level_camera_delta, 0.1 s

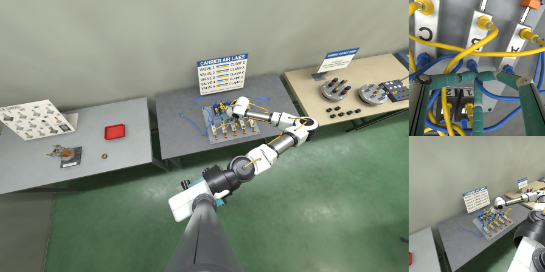R 151 1039 547, -30 95 11, -95 -31 4, 2, tips 0 -9 199, 5 5 199, -4 5 199. Base. Head -28 69. Camera 1140, 0 93 36, 100 0 0

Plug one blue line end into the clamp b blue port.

R501509498499500500517t500517494i477485489m522485489 B500500500
